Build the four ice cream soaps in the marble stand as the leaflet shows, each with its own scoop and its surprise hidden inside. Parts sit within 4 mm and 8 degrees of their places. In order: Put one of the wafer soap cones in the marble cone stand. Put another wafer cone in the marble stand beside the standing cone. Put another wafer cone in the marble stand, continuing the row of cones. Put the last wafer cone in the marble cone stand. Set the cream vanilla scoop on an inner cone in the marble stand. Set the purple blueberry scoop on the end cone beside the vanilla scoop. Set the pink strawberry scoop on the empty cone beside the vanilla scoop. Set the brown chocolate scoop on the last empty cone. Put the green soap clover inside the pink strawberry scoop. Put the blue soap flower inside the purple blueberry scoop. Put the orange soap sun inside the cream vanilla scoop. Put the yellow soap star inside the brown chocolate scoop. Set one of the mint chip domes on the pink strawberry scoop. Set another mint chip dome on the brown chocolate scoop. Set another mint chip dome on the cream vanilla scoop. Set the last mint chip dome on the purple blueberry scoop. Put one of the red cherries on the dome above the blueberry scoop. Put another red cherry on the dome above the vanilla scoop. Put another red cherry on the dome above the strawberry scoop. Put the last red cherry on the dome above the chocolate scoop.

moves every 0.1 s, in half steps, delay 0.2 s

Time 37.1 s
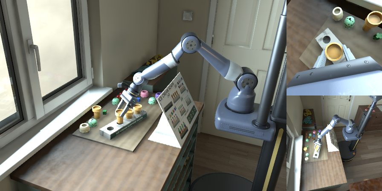C526 R467698595448582474455500589053e562594604

R503522501
R503514501
R503508501
hold
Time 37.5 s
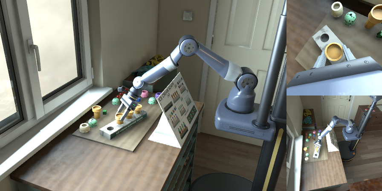C526 R467705595448582474455500589053e560598604

hold
R503498501500500500510
hold
hold
hold
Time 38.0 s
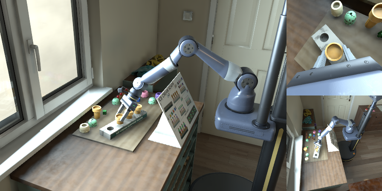C526 R467705595448582474455500589054e560598604

hold
hold
R503470501
R503442501
R504436500
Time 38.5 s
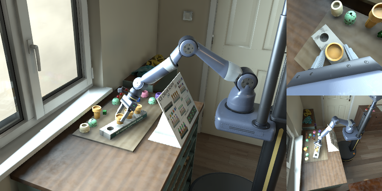C526 R467705595449582474455500589063e560598604

R504446500
R503468501
R501488502
hold
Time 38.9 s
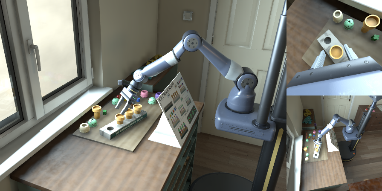C526 R467692595448582474455500589063e564591604

hold
B500501500
B500506500
B501516500
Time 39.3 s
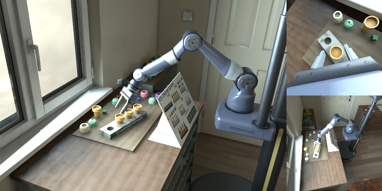C526 R467692595448582474455500589063e564591604

B501529501
B501540501
B501548501
B502556500
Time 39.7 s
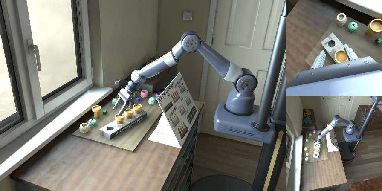C526 R464692587448582474455500589063e561591598

B502560501
R502498499 B502563501
B502564501
B502564501
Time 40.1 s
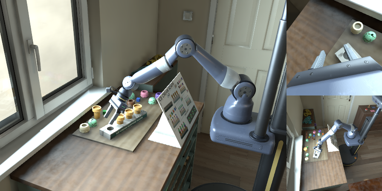C526 R453692564449582474455500589063e552591576

B502559501
B502552501
B502544501
B501535501
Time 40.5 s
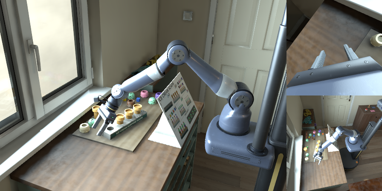C526 R442692538449582474454500589063e540591550

B501525500
B500514500
hold
hold
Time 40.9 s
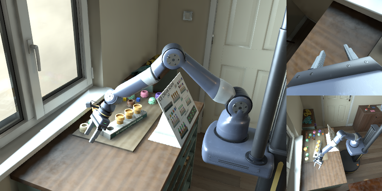C526 R436692526449582474454499589063e533590536

hold
hold
hold
hold
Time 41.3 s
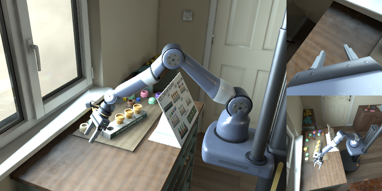C526 R436692525449582474454500589063e533590535

hold
R501488525500506500500
R499480556500514500500
R495482587500522500500
R493492605500526500500
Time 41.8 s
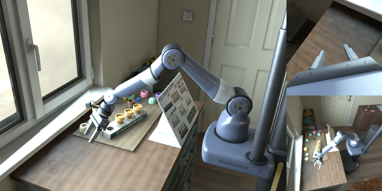C526 R436691527448582475456500590063e533590535

R492498613500528500500
R494502613500530500503
R494502613501530502500
R495504615501528502500
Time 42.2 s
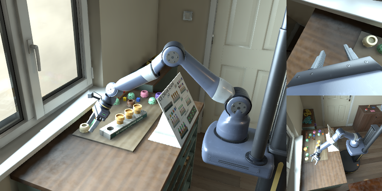C526 R434689549445582485473500596063e534590544

R493506617500528500500
R493508615500530500500
R494508613500530500500
R494508613500528500503
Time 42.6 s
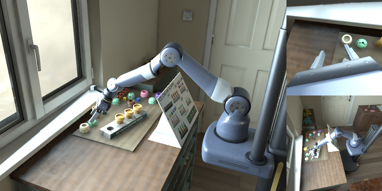C526 R432691574443582497495500600066e534595553

R495510615501528502500
R494512613501528502500
R493512611500528500500
R495514604500528500500
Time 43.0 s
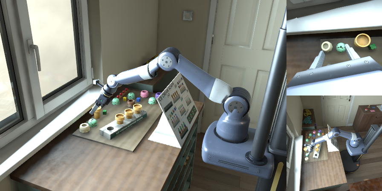C526 R431693599443582509517500599069e532604563

R497516586502524499500
R498514558502516499500
R499506528
R502500506501502502500
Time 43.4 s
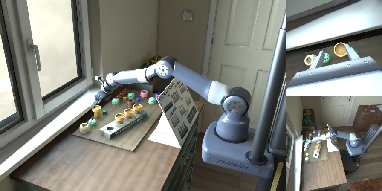C526 R430697621447582520536500593069e531618571

R502498499
hold
hold
hold
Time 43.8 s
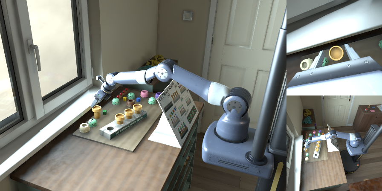C526 R430698625447582523539500592069e531621572

hold
R501498497
hold
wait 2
R504514501
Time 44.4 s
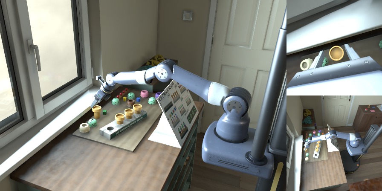C526 R429698625447582523539500592069e530621572

R509528501
R507536502
R503532501
R502526499
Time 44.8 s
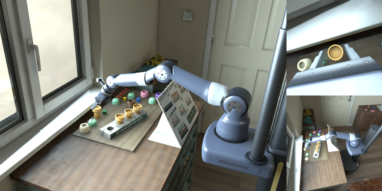C526 R430702625447582522539500592069e530622572

R502516499
R502506499
hold
hold
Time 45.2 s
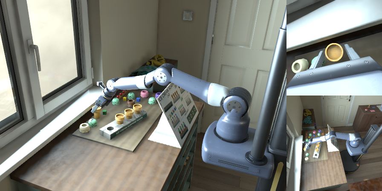C526 R430708625447582523539500592069e530626573

R502498499500500500481
hold
hold
hold
hold
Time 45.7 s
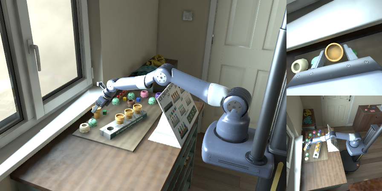C526 R430708625447582523539500592058e530627573

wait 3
R508476493500496500506
R514454480500490500500
R526444454500480500500
R542452427500472500500
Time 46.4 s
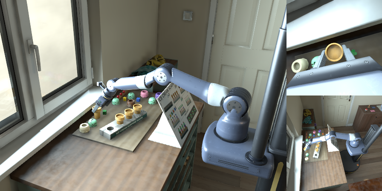C526 R431707624447582522538500592053e530625573

R550460414500468500500
R553470406499464498500
R553480406499464498500
R553486406498464501500
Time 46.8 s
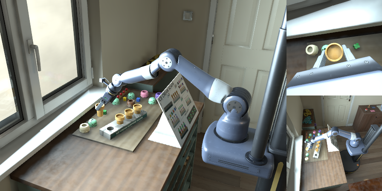C526 R438696611443582512520500598053e535604568

R554494408498466501500
R551502411499466498500
R539512431499472498500
R525518457500482500500
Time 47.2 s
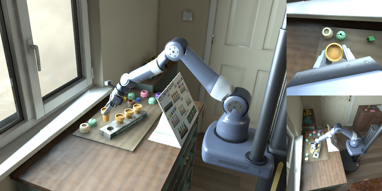C526 R448693593442582498497500600053e541590563

R514514480
hold
hold
hold
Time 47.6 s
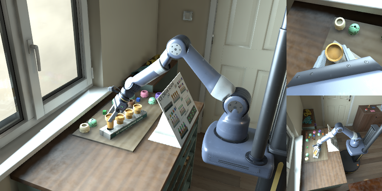C526 R455696580444582489480500598053e542587560

R502502499
R500510500
R500522500
R502530499
R503528501
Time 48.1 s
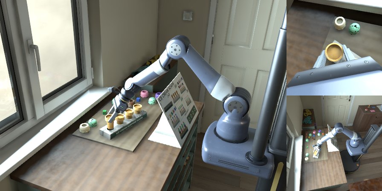C526 R455698580444582488480500598053e541588560

R503522501
R503512501
R502508499
hold
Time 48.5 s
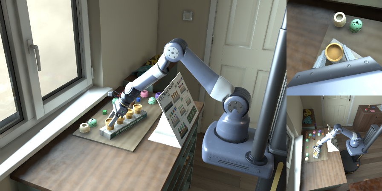C526 R455704580444582488480500598053e539592562

hold
R502500499500500500510
hold
hold
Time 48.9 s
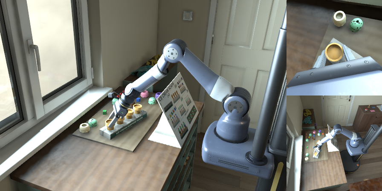C526 R455705580444582488480500598053e539593562

hold
hold
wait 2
R503470501
R501446502
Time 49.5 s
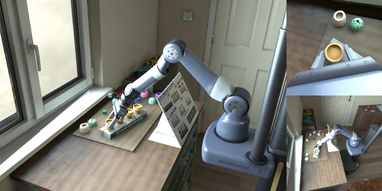C526 R455705580444582488480500598063e538593562

R494444500500504500500
R480458503500512500503
R458476507500524500500
R439494509498532501504
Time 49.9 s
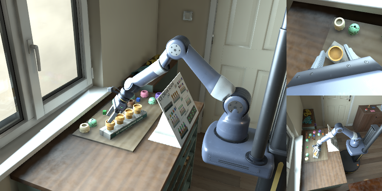C526 R453696580444582490482500598063e541588560

R429506511498536501500
R428512511501538502503
R429518511501538502500
R429520511500538500500
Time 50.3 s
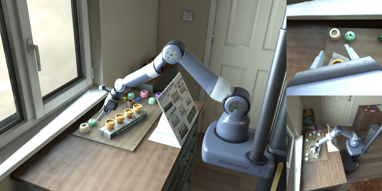C526 R439695582443582503506500600070e537592557

R431524510500538500500
R436526510501538502500
R452528509501530502500
R468524505500522500500
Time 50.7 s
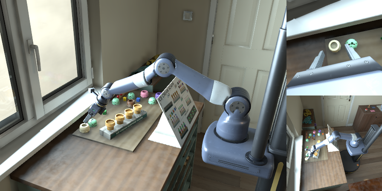C526 R424701584446582519534500594070e527607553

R487512505
R498502501
hold
hold
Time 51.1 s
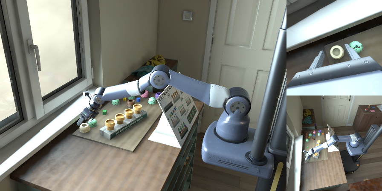C526 R418705585450582526546500589070e522620550

R503516501
R505532502
R505542502
R504540501
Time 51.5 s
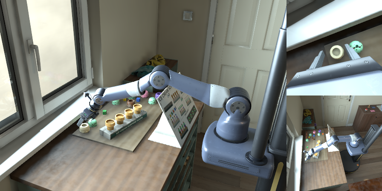C526 R418708585450582526546500589070e522621550

R504532501
R503520501
R503510501
hold
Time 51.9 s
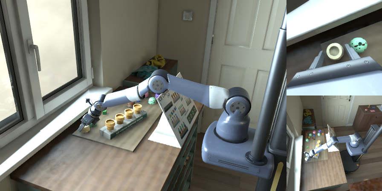C526 R418715586449582526546500589070e521627551

hold
R502496499501500502482
hold
hold
hold
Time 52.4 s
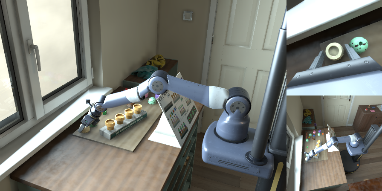C526 R418717586449582526546500589066e521628551

hold
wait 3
R505474502498502501506
R510448505498506501500
R531426514500510500500
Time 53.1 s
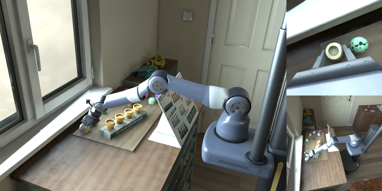C526 R418716586449582527546500589055e521627551

R554424521499514498500
R573428531500518500500
R583444536500520500500
R591456540500522500500
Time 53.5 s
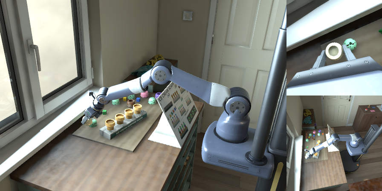C526 R424703588451582530552501585055e525612551

R596466542499522498500
R598476543499522498500
R598482541500522500500
R600486541500522500500
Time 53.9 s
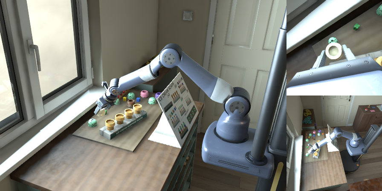C526 R441694595455582536563501577055e534594553

R598492541500522500500
R598500543500522500500
R592508537500522500500
R572514527499516498500
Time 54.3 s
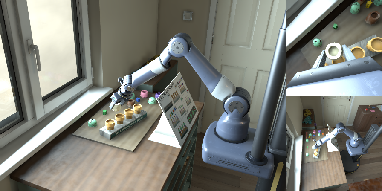C526 R465690605463582543577501564055e544583556

R545518518499510498500
R522512509502506499500
hold
hold
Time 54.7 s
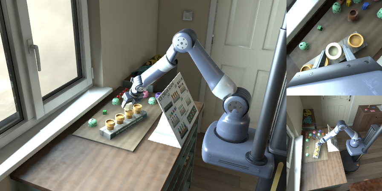C526 R480693612469582547584501555055e548580559

hold
R501502502
R502506506
R503512503
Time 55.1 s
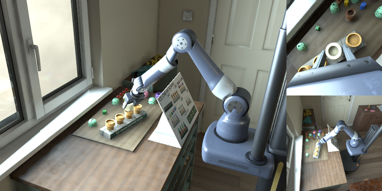C526 R481694612469582548584500554055e548580559

R503516501
R502514499
R502508499
hold
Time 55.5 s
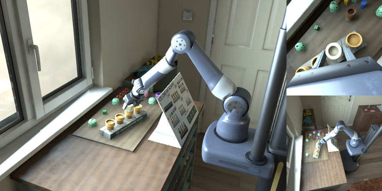C526 R481697613469582548584500554055e547582560

R502500499
hold
hold
R502500499498500501510
hold
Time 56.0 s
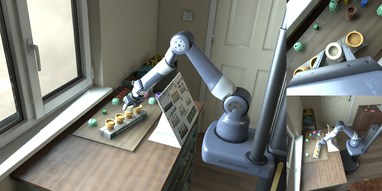C526 R481698613469582549584500554055e546582560

hold
hold
hold
hold
R502470499
